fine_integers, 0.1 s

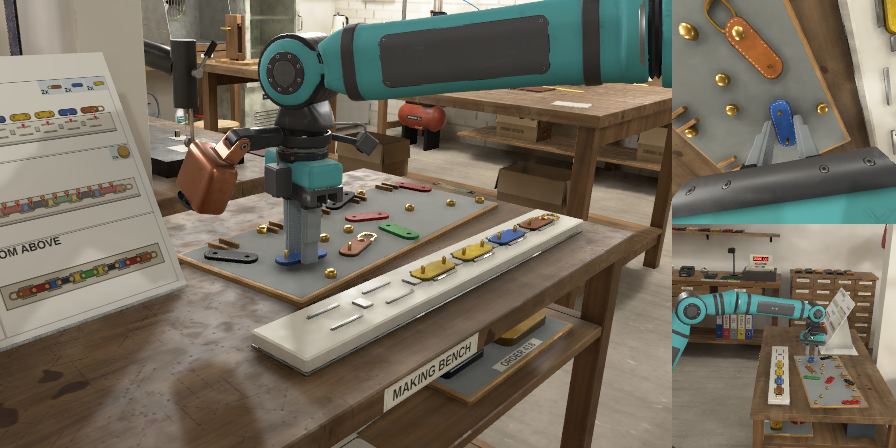R 871 -8 30, 0 0 -100, -85 52 0, 27. Camera 512 704 333, 38 -87 -32, -91 -41 2
87058,-825,3050,-15372,27396,76,2707

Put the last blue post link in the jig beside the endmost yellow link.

84704,60,5728,-15924,27087,13,2225
